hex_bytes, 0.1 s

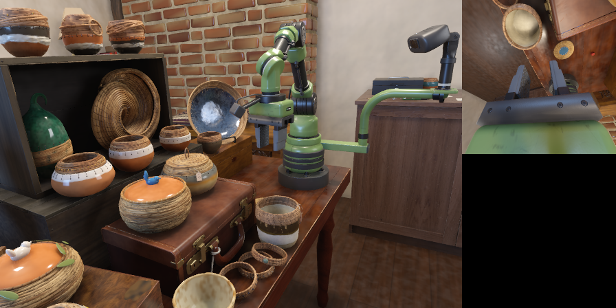R 86 205 710, 0 100 1, -74 -1 67, 38. Camera 1081, -2 30 95, 100 6 0

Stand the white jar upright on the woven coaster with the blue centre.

8497408D97FD7FE85099D
